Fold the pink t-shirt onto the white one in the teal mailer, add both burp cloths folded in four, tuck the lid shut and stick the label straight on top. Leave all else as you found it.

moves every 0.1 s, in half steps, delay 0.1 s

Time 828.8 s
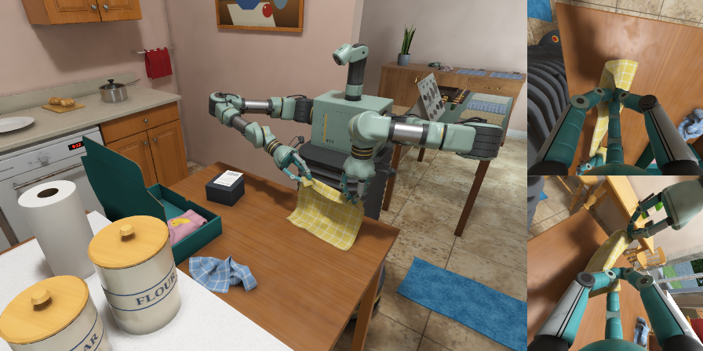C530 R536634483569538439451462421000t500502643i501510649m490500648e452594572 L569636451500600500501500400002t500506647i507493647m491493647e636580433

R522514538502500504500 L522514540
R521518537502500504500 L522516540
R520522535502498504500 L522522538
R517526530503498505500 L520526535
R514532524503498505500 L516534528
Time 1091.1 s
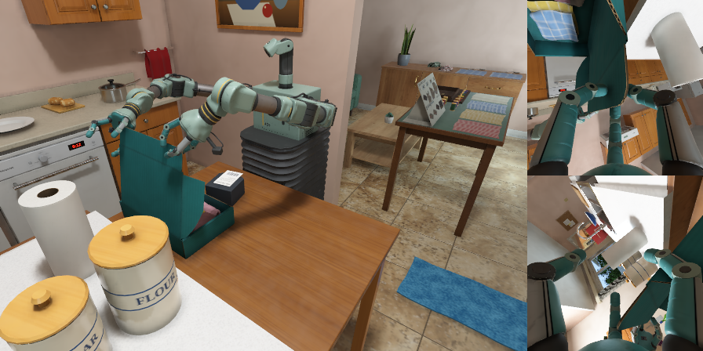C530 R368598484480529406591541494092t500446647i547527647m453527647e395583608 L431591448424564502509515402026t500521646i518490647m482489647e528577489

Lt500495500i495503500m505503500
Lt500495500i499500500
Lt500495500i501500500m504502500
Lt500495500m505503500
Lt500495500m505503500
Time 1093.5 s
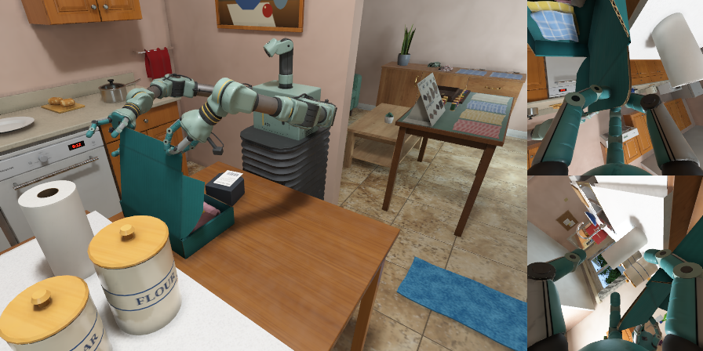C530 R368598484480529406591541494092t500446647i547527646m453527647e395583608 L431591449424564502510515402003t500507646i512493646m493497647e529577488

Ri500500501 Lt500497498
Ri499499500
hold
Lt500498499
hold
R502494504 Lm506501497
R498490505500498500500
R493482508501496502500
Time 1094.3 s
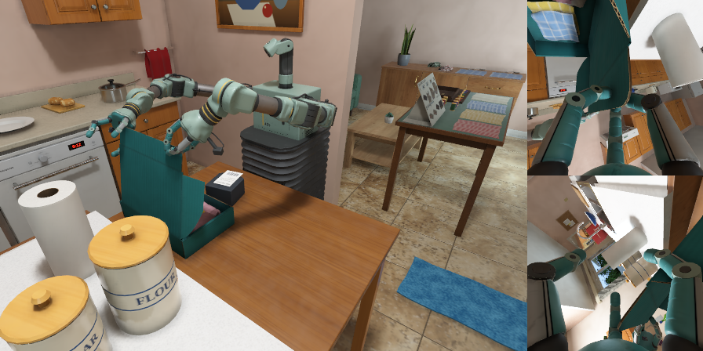C530 R368598484480529406591541494092t500446647i547527647m453527647e395583608 L431591449424564502510515402003t500507646i512493646m493497647e530577488

R488474513501492502500
R485468519500488504500m499500500
R481470525499484507500
R482474531498482510500
R487482536497482513500
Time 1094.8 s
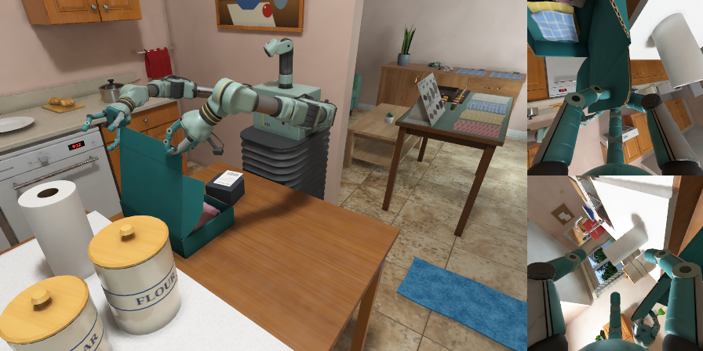C530 R364593487486529405590543500092t500446647i547527647m453527647e394585609 L431591449424564502510515402003t500507646i512493646m493496647e530577488

R494486541495482516500
R499490543495484516500
R503494541494486514500
R505494536496490511500
R506496526497492508500
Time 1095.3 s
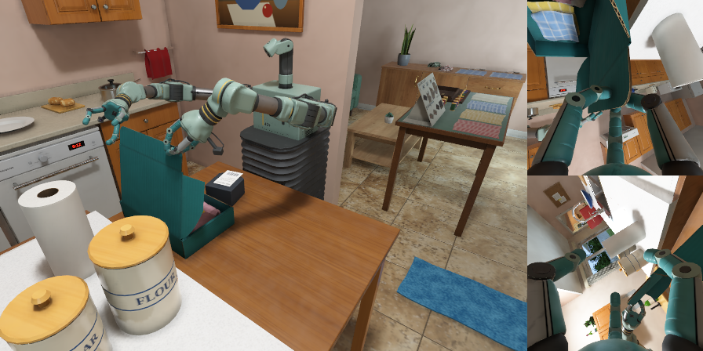C530 R363592494495525403585552509092t500446647i547527647m453527647e391591616 L431591449424564502510515402003t500507646i512493646m493497647e530577488

hold
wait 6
R504496500
hold
hold
R506498504t500508500i493496500m507496500 L507498505496500502500
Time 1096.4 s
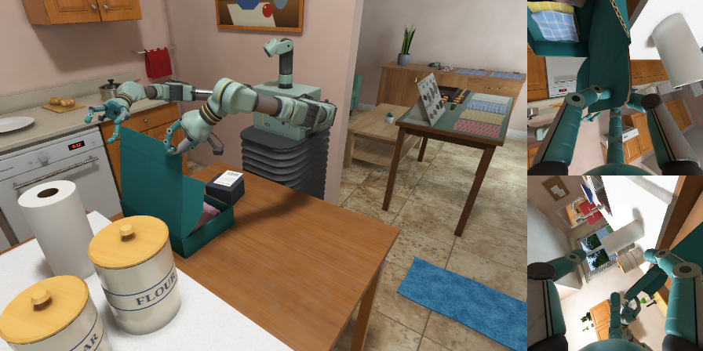C530 R363591496497524403583554511092t500446647i547527647m453527647e390593618 L431591449424564502510515402003t500507646i512493646m493497647e530577488

R507498505499500503500t500503500i496498500m504497500 L509500509494500505500
R508500507498498505500t500514499i482490498m518489498 L513502513487500511500
R508500507498496505500t500505500i496498500m504497500 L515504517483500515500
R508504507497496508500t500505500i497498500m503498500 L516506519479500517500
R511504508497494508500 L515508517479500517500
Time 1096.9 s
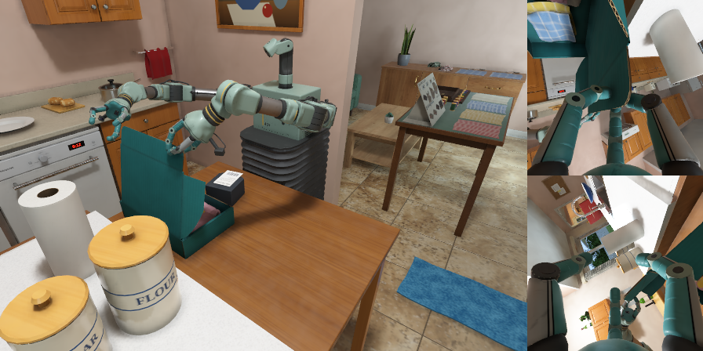C530 R364592497497524403582556511066t500457646i535520646m465520646e390593619 L432591450421561499509510401003t500507646i512493646m493497647e537579485

R509504509497494508500 L515510517479500517500m506501497
R509504509497494508500 L513512516479502517500e548526485
R508504507497496508500 L513514516479502515500e543524487
R508504507497496508500 L513516516477500516500
R508504507497496508500 L512518514477500516500
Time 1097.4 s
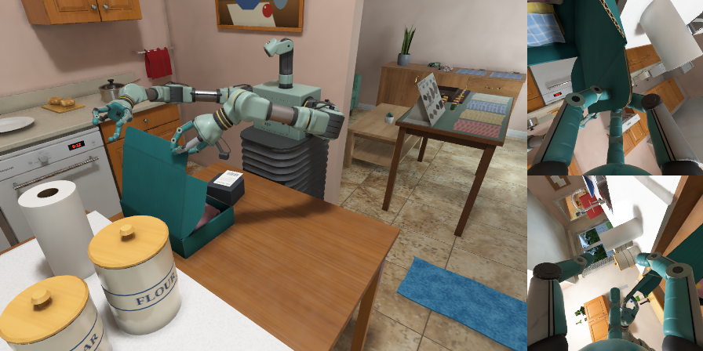C530 R365593498499522402578561513069t500457646i537521646m463521646e389596621 L435593453414550491509496400004t500507646i511492646m491497647e549584481

R508504507499496507500 L511520513478500518500
R508504507499494507500 L508522512479500517500t500493497i492507496m514503494
R508504507497494508500 L507524510479500515500t500488494i487510492m521506489
R506504508497494508500 L506526508479500515500t500487493i486511491m522507488
R506504508497496508500 L505528506479500515500
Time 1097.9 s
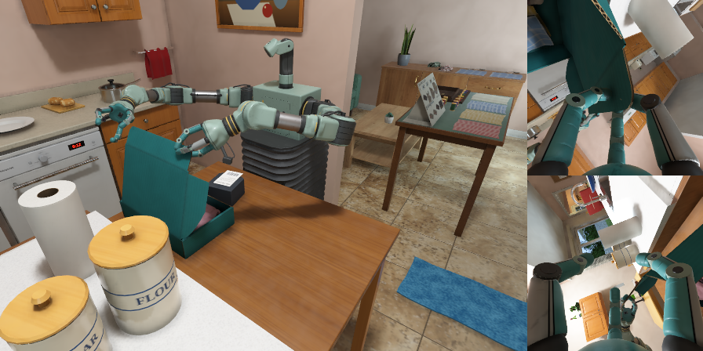C530 R367594500502521402574565515069t500457646i537521646m463521646e389598622 L437595456409537483510482402003t500506646i509492645m490499647e558589479

R506504508497496508500 L504532507479500515500
R507506505497496508500 L503534505479500515500
R507506505497494508500 L502536504479500515500t500488493m522507488
R505506506499494507500 L500538500479500517500m521507488
R505506506499494507500 L499540498479500517500i490510493
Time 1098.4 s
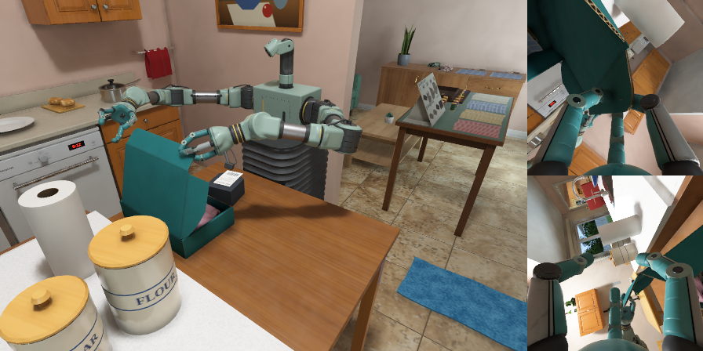C530 R368595501504519402570570516069t500457646i537521646m463521646e389601624 L438597457405524479513468406001t500506646i507492644m491500647e563596478

R505504506499496507500 L497542495479500515500t500487493m520508488
R505504506497496508500 L496544496480498514500
R505504506497496508500 L495546494480498514500
R504504504497496508500 L495544494484498513500
R504504504 L496538493488498508500i490509493m520508488
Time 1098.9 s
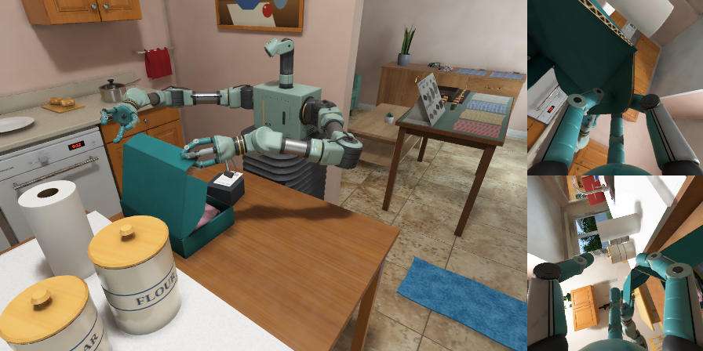C530 R369596503506518402565574517069t500457646i537521646m463521646e388603625 L438601458403508477517456412000t500506646i506493644m492499647e564610477

L497530495494498505500
hold
L498516496
hold
hold
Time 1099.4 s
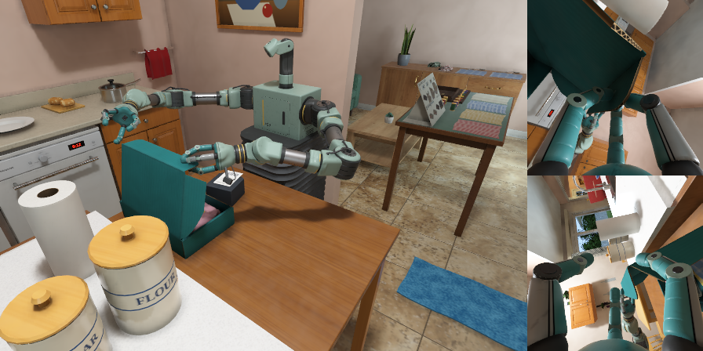C530 R369597503507517402563575518069t500457646i537521646m463521646e388603626 L438604458403501477520451415000t500506646i508494645m493499647e564618478

hold
hold
R499498498
hold
hold
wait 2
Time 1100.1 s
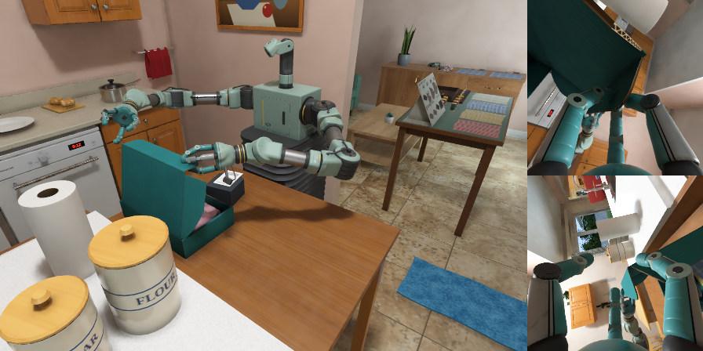C530 R369597503507517402564575518069t500457646i537521646m463521646e388604626 L438604458403501476520451415000t500506646i508494645m493499647e564618478

L497516495
L496520493
L494524492e487516502
L493528490e486522503
L492530488e486520503
L492534488e486518503
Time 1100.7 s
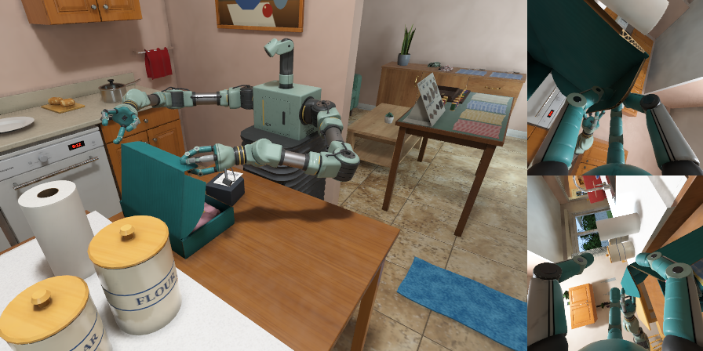C530 R369597503507517402564575518069t500457646i537521646m463521646e388604625 L438605457403500477520451415001t500507646i510494645m493499647e563620478

L492534488e487512502
R502500499 L492532488e487512502
hold
hold
L496526493
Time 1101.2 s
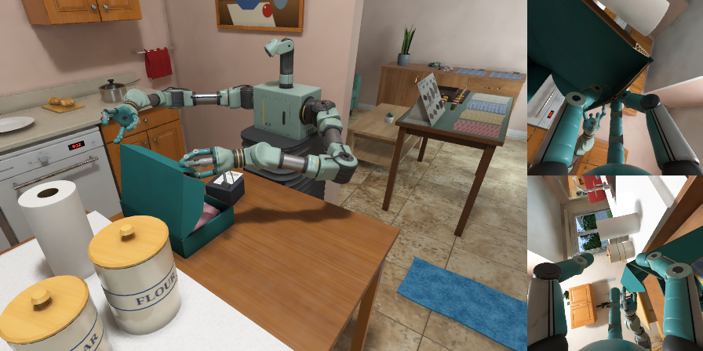C530 R369597503507517402564575518069t500457646i537521646m463521646e388604625 L437607456403499477521450416002t500507646i513494647m493499647e562622478

hold
hold
hold
hold
R505500497501500502500
R511502495502500504500
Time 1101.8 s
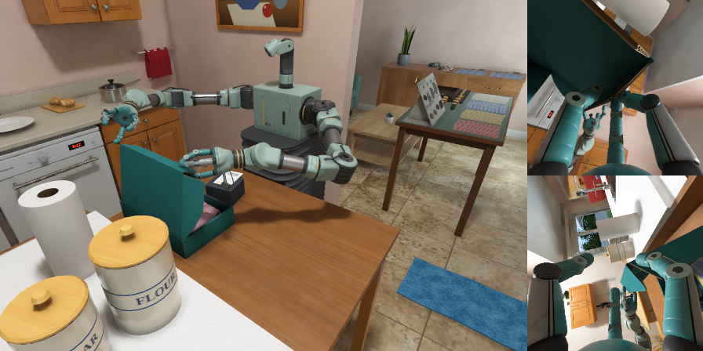C530 R369597503507517402564575518069t500457646i537521646m463521646e388604625 L437607456403499477521450416002t500507646i513494647m493499647e562623478

R518506491504502507500
R524508486504502509500
R526512485504504512500
R526516485504504512500
R524520486504504512500
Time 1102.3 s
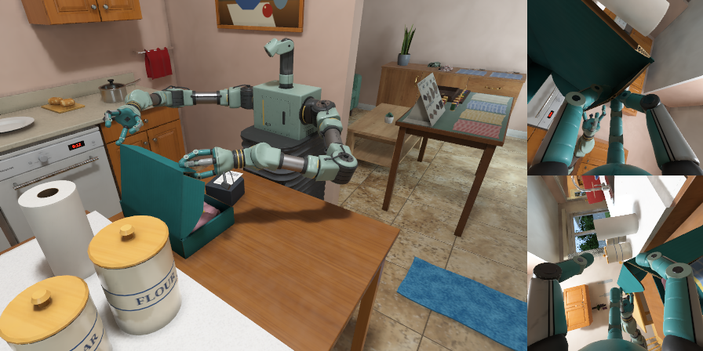C530 R372599501505520402560578519069t500457646i537521646m463521646e388602625 L437607456403499477521450416003t500507646i513494647m493499647e562623478

R521522489
R520526490503500505500
R513526491e501500493
R510524493
R506520495
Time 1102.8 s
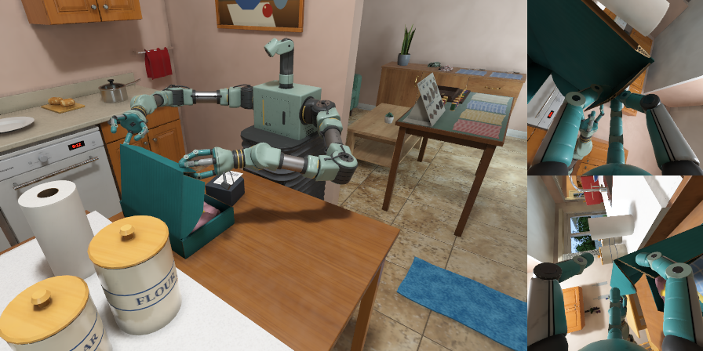C530 R376604499502522402556581519069t500457646i537521646m463521646e388600625 L437607456403499477521450416003t500507646i513494647m493499647e562623478

hold
hold
hold
R502500499
hold
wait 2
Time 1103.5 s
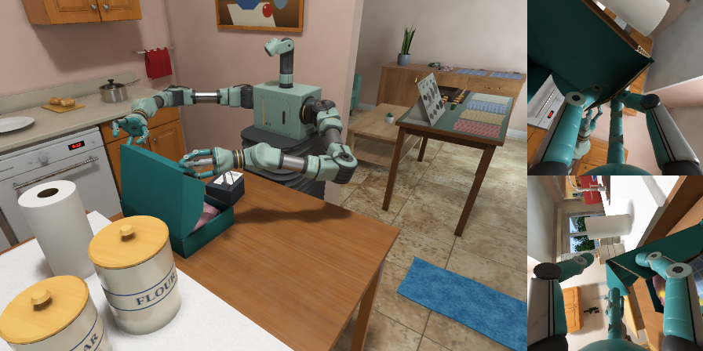C530 R377607498502522402556581519069t500457646i537521646m463521646e388601625 L437607456403499477521450416003t500507646i513494647m493499647e562623478

L497522495t500487493m518508488
L498520496t500498497i492503494m507502494
L498518496t500518501i510493500m486489500
L501514497t500529501i522485500m471481500
L503508496t500534501i524484501m471481501
Ri500501500 L508500498t500527498i517489500
Rm500501500 L507496501t500519497i507496499
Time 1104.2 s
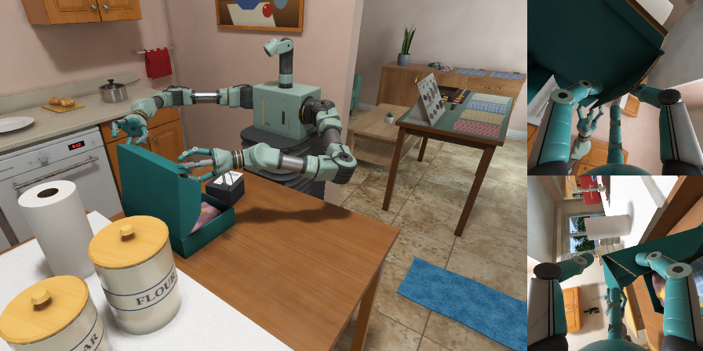C530 R376607498502522402556581519069t500457646i537520646m463521646e388601625 L436609456403501477520451415051t500534647i530483647m472484647e562622478

L506492504t500512498
Ri500501500m501504500 L505488506t500501500
Rm501505501 L505488506t500493501
Ri499501500 L505488506t500492502
Rm502506501 L507488505t500494501
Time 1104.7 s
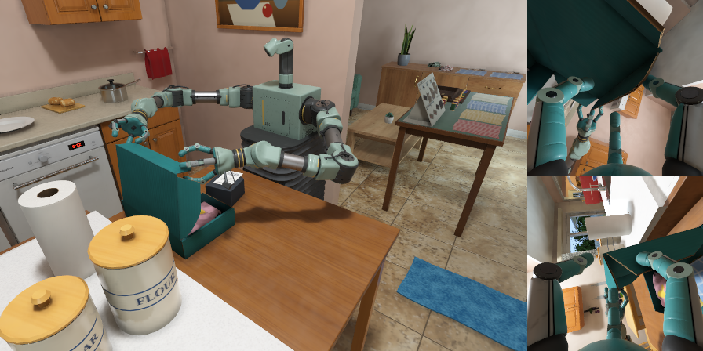C530 R377606498502522402556581519070t500457646i538521646m462519646e388600625 L437608457403502476520452415073t500549645i537479646m463478647e563621478

L507488505
L506490504
Rm503506500 L504492504
L504492504
hold
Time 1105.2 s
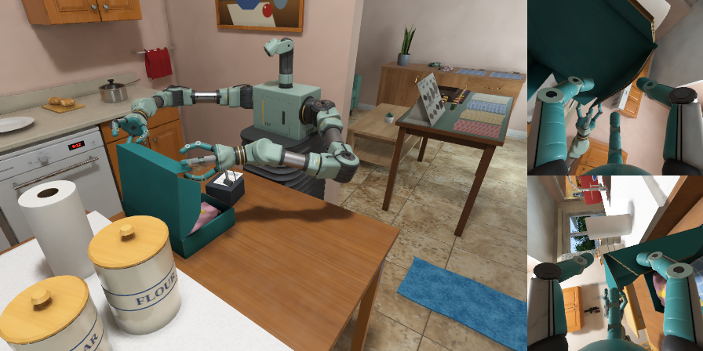C530 R377606498503521402556580519071t500457646i538522647m462520647e388600625 L438606457403502476520452415070t500543646i537479646m463478647e564621478

hold
Ri498500500
Rm503506500 L501498502
hold
hold
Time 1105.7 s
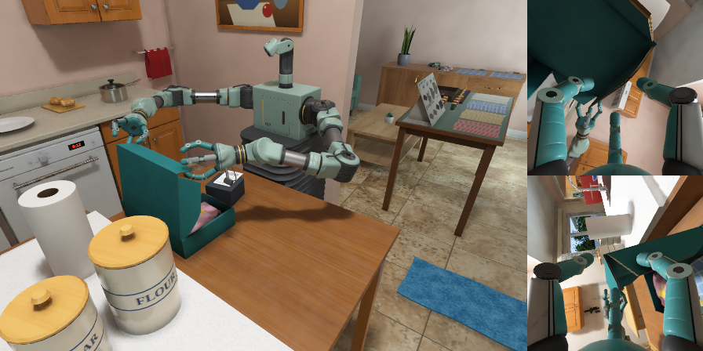C530 R377606498503521402556580519071t500457646i537522647m462522647e388600625 L438606458403502476520452415070t500543646i537479646m463478647e564620478

Rm503505500
hold
L500498500
Rm503504500
hold
Ri499499500
hold
Rm504504500
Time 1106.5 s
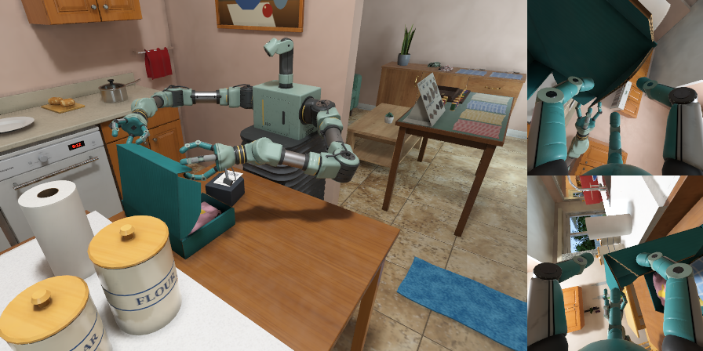C530 R377606498503521402556580519070t500457646i537521647m463522647e388600625 L438606458403502476520452415070t500543646i537479646m463478647e564620478

hold
L507496501499500498500
Rm503503500 L513494500496502497500
L523492497493504495500
L533488495490506494500
L542486490488508490500
L545488487488506490500
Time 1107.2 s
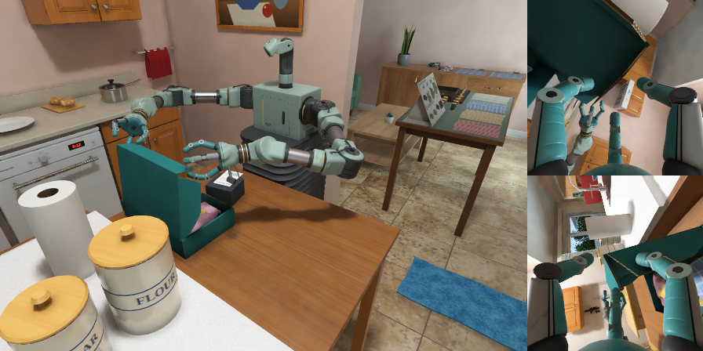C530 R377606498503521402556580519070t500457646i537521647m463522647e388600625 L442605457403504478517448416070t500543646i537479646m463478647e567617478

Ri500501500e502504495 L546488481488506490500e543426501
Rm503503500e501502493 L544492480488504490500e538428505
L542492477488502490500
L541494475490502489500
L534494474490502489500
